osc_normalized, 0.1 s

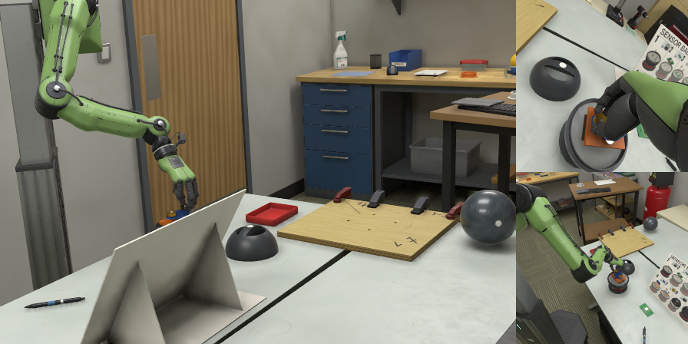R 309 -462 884, 0 3 -100, 44 -90 -3, 16, tips 17 30 124, 24 59 125, 6 62 125, -10 42 57. Base. Camera 132 -2298 1446, 20 95 -25, 97 -22 -5

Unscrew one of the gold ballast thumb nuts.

[0.002, 0.002, 0.001, -0.069, 0.014, 0.305, 0.97, 0.000, 0.000, 0.000, 0.000, 0.000, 0.000, 0.000, 0.000, 0.000, 0.000, 0.000, 0.000, 0.000, 0.000, 0.000]
